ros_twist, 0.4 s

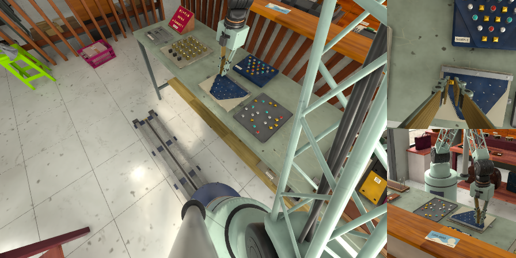R 693 441 920, 0 0 -100, -34 -94 0, 13. Camera 33 243 1457, 38 24 -89, 52 -85 0

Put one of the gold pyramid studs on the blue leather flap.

twist: {linear: {x: 0.000, y: 0.003, z: -0.020}, angular: {x: 0.00, y: 0.00, z: 0.00}}
gripper: {position: 0.000}
